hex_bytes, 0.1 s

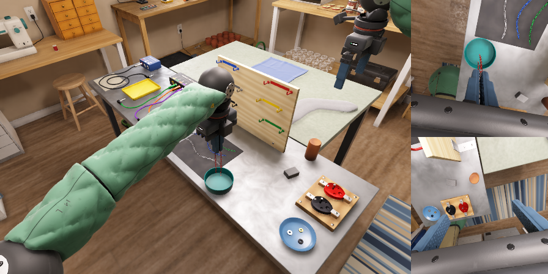R 386 351 621, 0 100 0, 76 0 65, 110. L 10 513 520, 0 100 0, 76 0 65, 4. Camera 687, -3 67 74, 100 5 0

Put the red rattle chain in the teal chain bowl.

8008008008008008000007FC80382D800800800FEE
